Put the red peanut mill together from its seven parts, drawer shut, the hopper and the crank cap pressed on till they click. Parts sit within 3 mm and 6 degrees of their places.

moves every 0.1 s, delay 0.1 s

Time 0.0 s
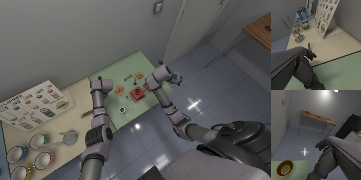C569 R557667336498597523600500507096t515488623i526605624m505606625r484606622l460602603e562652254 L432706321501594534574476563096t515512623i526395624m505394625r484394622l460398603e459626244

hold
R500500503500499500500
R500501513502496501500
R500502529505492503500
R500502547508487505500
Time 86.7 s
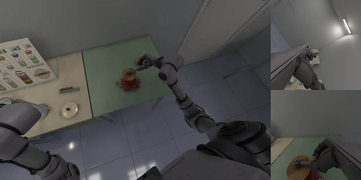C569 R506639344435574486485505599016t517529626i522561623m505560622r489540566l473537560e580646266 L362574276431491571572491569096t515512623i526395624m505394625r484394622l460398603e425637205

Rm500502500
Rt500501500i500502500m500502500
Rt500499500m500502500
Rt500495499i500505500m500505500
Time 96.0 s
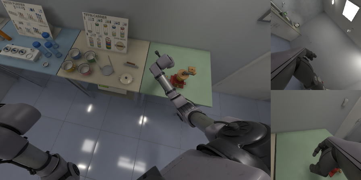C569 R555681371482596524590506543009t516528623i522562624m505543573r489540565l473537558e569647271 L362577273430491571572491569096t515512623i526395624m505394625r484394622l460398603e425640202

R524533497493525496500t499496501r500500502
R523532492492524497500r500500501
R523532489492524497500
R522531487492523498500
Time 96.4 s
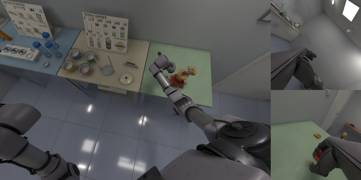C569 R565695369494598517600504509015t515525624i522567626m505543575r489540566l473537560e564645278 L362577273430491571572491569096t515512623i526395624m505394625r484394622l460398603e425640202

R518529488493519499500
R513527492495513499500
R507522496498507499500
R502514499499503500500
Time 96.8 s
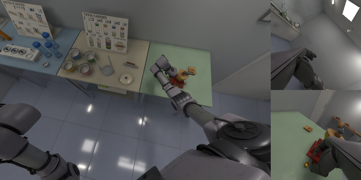C569 R572707364500600510599502485015t515525624i522567626m505543575r489540566l473537560e561641284 L362577273430491571572491569096t515512623i526395624m505394625r484394622l460398603e425640202

R500507500
hold
R500500500
hold
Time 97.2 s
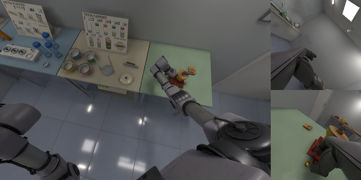C569 R572710364499600509599502483015t515525624i522567626m505543575r489540566l473537560e559640286 L362577273430491571572491569096t515512623i526395624m505394625r484394622l460398603e425640202

hold
hold
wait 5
R500508501
R500517501
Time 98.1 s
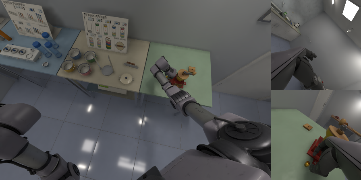C569 R572710364500600509599502484015t515525624i522567626m505543575r489540566l473537560e559640286 L362577273430491571572491569096t515512623i526395624m505394625r484394622l460398603e425640202

R500522501
R500521501
R500517501
R500514501
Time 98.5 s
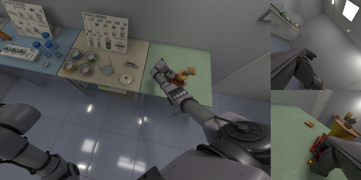C569 R573719365500600509599502483015t515525624i522567626m505543575r489540566l473537560e555637290 L362577273430491571572491569096t515512623i526395624m505394625r484394622l460398603e425640202

hold
R500502500
hold
hold
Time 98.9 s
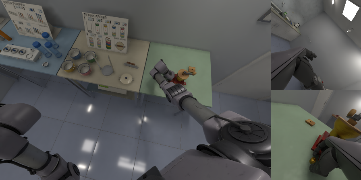C569 R573721365500600509599502483015t515525624i522567626m505543575r489540566l473537560e552634293 L362577273430491571572491569096t515512623i526395624m505394625r484394622l460398603e425640202

Rt501508500i499494499
Rt502510500i499490497
Ri499490497
Ri499490496
Rt501507499i499490496
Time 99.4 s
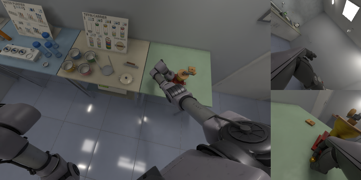C569 R573721365500600509599502483005t516532625i522561624m505543575r489540566l473537560e552634293 L362577273430491571572491569096t515512623i526395624m505394625r484394622l460398603e425640202

Rt502511498i499490496
Rt503516497i499490496
Rt503518496
Rt504520495
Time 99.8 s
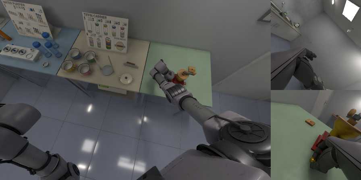C569 R573721365500600509599502483004t516532625i522559623m505543575r489540566l473537560e552634293 L362577273430491571572491569096t515512623i526395624m505394625r484394622l460398603e425640202

Rt503518495
R500501500
hold
hold
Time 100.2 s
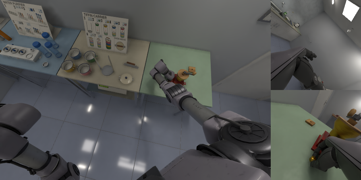C569 R573721365500600509599502483002t516535625i522561624m505543575r489540566l473537560e552634293 L362577273430491571572491569096t515512623i526395624m505394625r484394622l460398603e425640202

R496486505
R493471510
R494456511
R497450507
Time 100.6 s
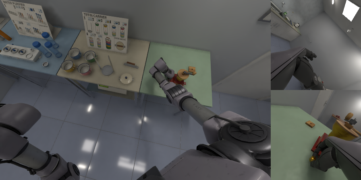C569 R571716367499600509599502484002t516535625i522561624m505543575r489540566l473537560e554635292 L362577273430491571572491569096t515512623i526395624m505394625r484394622l460398603e425640202

R501446505
R504446507500499500500
R511449513499497501500
R518452519499495501500
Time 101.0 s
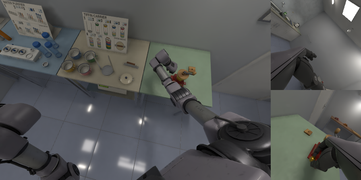C569 R571695370499600510599502484002t516535625i522561624m505543575r489540566l473537560e560638289 L362577273431491571572491569096t515512623i526395624m505394625r484394622l460398603e425640202

R525457527499494501500
R528462530499492501500
R534467528498489502500
R538472518498486502500
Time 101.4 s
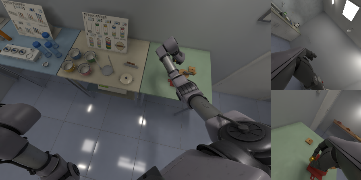C569 R580677379497600508600504493002t516535625i522561624m505543575r489540566l473537560e567632296 L362577273431491571572491569096t515512623i526395624m505394625r484394622l460398603e425640201

R537484495498482503500
R531494472498480503500
R519500455498483502500
R506500448498487502500
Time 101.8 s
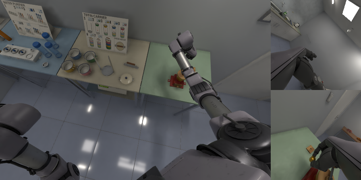C569 R593669381492600504599507513002t516535625i522561624m505543575r489540566l473537560e587631292 L362577273431491571572491569096t515512623i526395624m505394625r484394622l460398603e425640201

R498500448498490502500
R497502451498492502500
R497508464498495501500
R498514479498497501500
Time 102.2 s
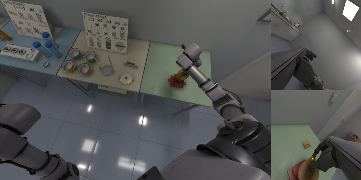C569 R595669358490600501594509532002t516535625i522561624m505543575r489540566l473537560e612628275 L362577273431491571572491569096t515512623i526395624m505394625r484394622l460398603e425639201

R498512491
R500507495
hold
hold
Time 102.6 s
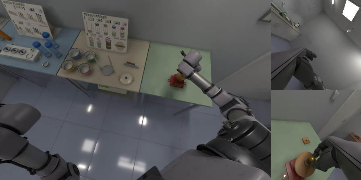C569 R595673352489599499593510534002t516535625i522561624m505543575r489540566l473537560e615627271 L362577273431491571572491569096t515512623i526395624m505394625r484394622l460398603e425640202

hold
R500500500
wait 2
R500501500500500501500
R500503500500500502500
R501503500
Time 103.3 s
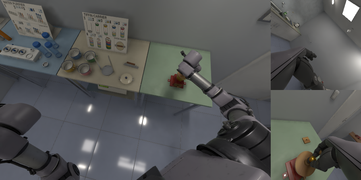C569 R595674352488599499593511534002t516535625i522561624m505543575r489540566l473537560e616627271 L362577273430491571572491569096t515512623i526395624m505394625r484394622l460398603e425640202

R500504500500500501500
R500504500
R500504500
R500504500
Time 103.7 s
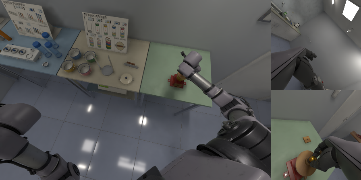C569 R595675352487599499593513534002t516535625i522561624m505543575r489540566l473537560e616627270 L362577273430491571572491569096t515512623i526395624m505394625r484394622l460398603e425640202

R500505500
R500504500
hold
hold
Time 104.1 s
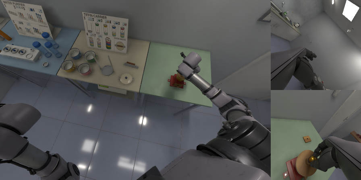C569 R595677352487599499593513534002t516535625i522561624m505543575r489540566l473537560e615628270 L362577273430491571572491569096t515512623i526395624m505394625r484394622l460398603e425640202

hold
Rt500500499i499494498
Rt500499500i500499500
R500495500502504498500i500501500
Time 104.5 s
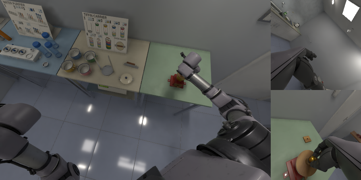C569 R595677352487599499593513534004t515533625i522560624m505543575r489540566l473537560e615628270 L362577273430491571572491569096t515512623i526395624m505394625r484394622l460398603e425640202

R500490500503508496500
R499490501503511494500t500501500i500501500
R499493501503511493500t501500500i500501500
R498497500502508495500t501495499i501505500
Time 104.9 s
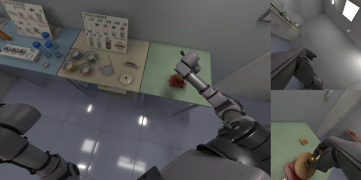C569 R595674353493600504597506523005t515533626i522562624m505543575r489540566l473537560e611631271 L362577273430491571572491569096t515512623i526395624m505394625r484394622l460398603e425640202

Rt500492499i501510501
hold
Ri500505501
R500500500t499505500i500500501
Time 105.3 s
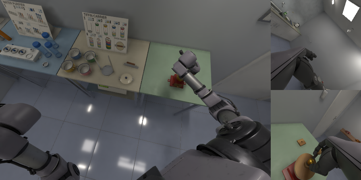C569 R595673353497600505598502519017t515525625i523572625m505543575r489540566l473537560e606634271 L362577273430491571572491569096t515512623i526395624m505394625r484394622l460398603e425640202

Rt500508500i500497501
Ri500496500
Rt500506500i499494500
Rt500505500i500494500
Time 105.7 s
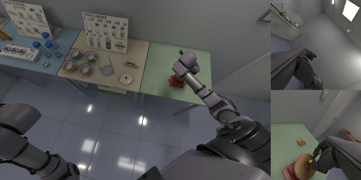C569 R595673353497600505598502519009t515532625i522569626m505543575r489540566l473537560e606634271 L362577273430491571572491569096t515512623i526395624m505394625r484394622l460398603e425640202

Rt500505500i500495500
Ri500494500
Ri500494500
Ri500494500
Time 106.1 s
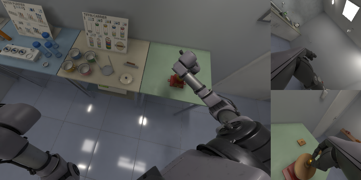C569 R595673353497600505598502519000t515537625i522562626m505543575r489540566l473537560e606634271 L362577273430491571572491569096t515512623i526395624m505394625r484394622l460398603e425640202

Ri500494500
Rt500507498i499493498m500500499r500500499l500500499
R500502500t500501500i500497500r500501500l500501500
R500504500r500501500l500501500
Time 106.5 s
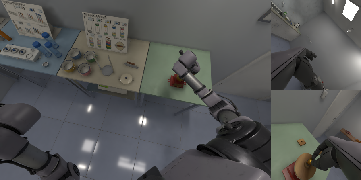C569 R595673353497600505598502519000t515541624i521554625m505543574r489540566l473537559e606634271 L362577273430491571572491569096t515512623i526395624m505394625r484394622l460398603e425640202

R500506500r500500501l500500501
R500507500t500497500m500500501
R500509499r500499500l500499500
R500510498t500497500
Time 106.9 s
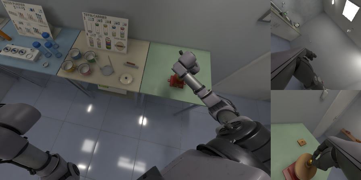C569 R595674353497600506598502519000t515540624i521554626m505543574r489540567l473538560e606635271 L362577273430491571572491569096t515512623i526395624m505394625r484394622l460398603e425640201

R500512498
R500513498t501497501
R500501498500500500500i500501499
R500501497499500500500
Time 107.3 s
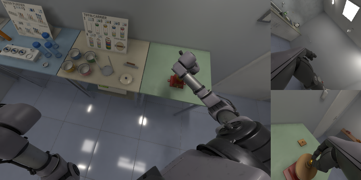C569 R595674353496600506598503519000t514539623i521554626m505543575r489540566l473537560e606635270 L362577273430491571572491569096t515512623i526395624m505394625r484394622l460398603e425640201

Rt502498501
Rt501499501
Ri500500501
hold
R500498499t500496500i500503500
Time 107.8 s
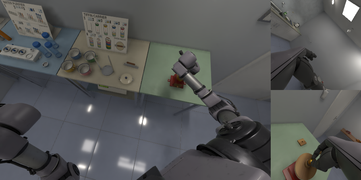C569 R595674353496600505598503519000t515537625i521555625m505543575r489540566l473537560e606635271 L362577273430491571572491569096t515512623i526395624m505394625r484394622l460398603e425639202

R500485498499500499500t500491500i501508500
R500472497t500488500i501511500
R501467499t500489499i501511500
R501472499t500491499i501510500
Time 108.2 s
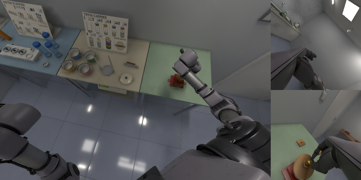C569 R595668352497600505598502519008t515530625i522562626m505543575r489540566l473537560e609632272 L362577273431491571572491569096t515512623i526395624m505394625r484394622l460398603e425639202

R501481499t500491500i501510500
R501491500
hold
Ri500502500
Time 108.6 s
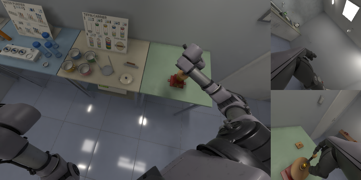C569 R595660352497600505598502519025t515519625i523574626m505543575r489540566l473537560e613627275 L362577273431491571572491569096t515512623i526395624m505394625r484394622l460398603e425640201

hold
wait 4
R499500500
hold
hold
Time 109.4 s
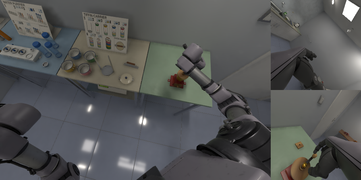C569 R595660352497600505598502519028t515517625i523576626m505543575r489540566l473537560e613626275 L362577273430491571572491569096t515512623i526395624m505394625r484394622l460398603e425640202

hold
hold
hold
hold
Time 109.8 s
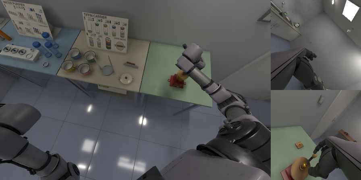C569 R595660352497600505598502519028t515517625i523576626m505543575r489540566l473537560e613627275 L362577273430491571572491569096t515512623i526395624m505394625r484394622l460398603e425640202

hold
hold
hold
hold
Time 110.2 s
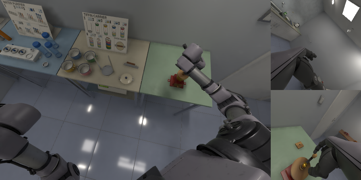C569 R595660352497600505598502519028t515517625i523576626m505543575r489540566l473537560e613627275 L362577273430491571572491569096t515512623i526395624m505394625r484394622l460398603e425640202

done
